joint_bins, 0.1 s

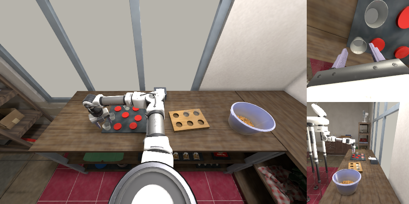R joints 8 84 -97 94 -96 84 -126, 656 337 832, -1 -1 -100, 53 -85 1, 65. Torso joints 662. Base. Head -1 45. Camera 251 -1 1456, 70 -1 -71, -1 -100 0

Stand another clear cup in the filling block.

128 127 127 127 127 127 127 151 128 128 128 128 128 128
